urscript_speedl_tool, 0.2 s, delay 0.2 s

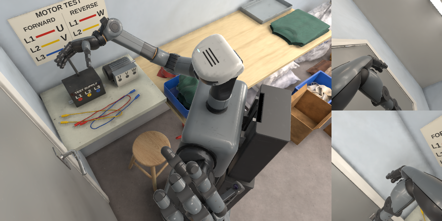R -356 615 641, -13 23 -96, -99 -4 13, 96, tips 17 -13 122, 29 106 123, 6 107 125, -18 107 121. L 10 303 118, -56 -58 58, -18 78 60, 96, tips 17 13 122, 29 -106 123, 6 -107 125, -18 -107 121. Base. Camera 986, -1 83 56, 100 1 0

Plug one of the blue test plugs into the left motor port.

speedl(in_tool([0.000, -0.001, -0.004, 0.00, 0.00, 0.00]), a=5) # right
rq_move(58) # right
set_thumb([0.000, 0.000, 0.000]) # right
set_index([0.000, 0.000, 0.000]) # right
set_middle([0.000, -0.201, -0.164]) # right
set_ring([0.019, -0.233, -0.140]) # right
speedl(in_tool([0.001, 0.001, 0.003, 0.00, 0.00, 0.00]), a=5) # left
rq_move(0) # left
set_thumb([0.000, 0.000, 0.000]) # left
set_index([0.000, 0.000, 0.000]) # left
set_middle([0.000, 0.000, 0.000]) # left
set_ring([0.000, 0.000, 0.000]) # left
set_base([0.001, 0.000, -0.02])
